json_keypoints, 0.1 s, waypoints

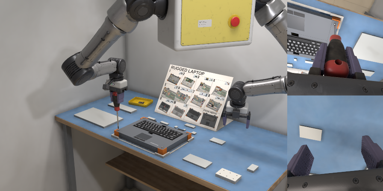R 172 -282 120, 14 -11 -98, -62 -79 0, 94. L 451 225 206, 0 1 -100, 82 58 1, 31. Base. Camera -1161 608 829, 89 -29 -34, -31 -95 -1
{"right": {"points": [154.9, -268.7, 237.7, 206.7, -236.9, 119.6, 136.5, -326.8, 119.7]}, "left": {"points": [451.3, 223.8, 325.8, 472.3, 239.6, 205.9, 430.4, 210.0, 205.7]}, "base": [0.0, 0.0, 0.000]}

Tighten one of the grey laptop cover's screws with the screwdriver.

{"right": {"points": [155.1, -268.3, 238.7, 206.7, -236.5, 120.5, 136.7, -326.5, 120.7]}, "left": {"points": [451.3, 224.1, 317.8, 468.9, 236.6, 197.9, 433.8, 213.1, 197.7]}, "base": [0.6, 0.3, 0.000]}
